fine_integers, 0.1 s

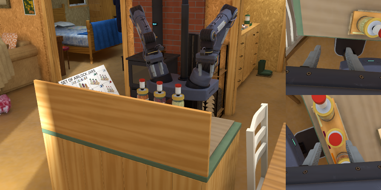R 367 5 264, 8 32 -94, 97 -25 0, 55. L 336 296 287, 0 0 -100, 0 -100 0, 55. Base. Camera 1903 857 783, -79 -50 -35, -52 85 -3
36691,502,26418,-23031,-17761,-3937,5466,33601,29565,28749,31402,14,50,5478,0,0,0

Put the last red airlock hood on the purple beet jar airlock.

34818,-1912,29326,-23023,-17756,-3922,5466,31797,31957,31493,31420,18,4,5478,-5,-2,1
